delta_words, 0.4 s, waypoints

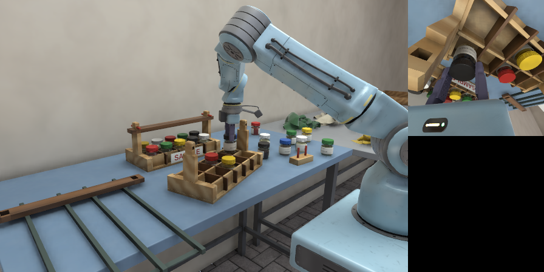R 96 275 999, 0 100 0, 19 0 -98, 44. Base. Camera 383, 0 26 97, 100 0 0

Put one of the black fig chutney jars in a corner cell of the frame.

R down 31 cw 1 close 10 B500500500
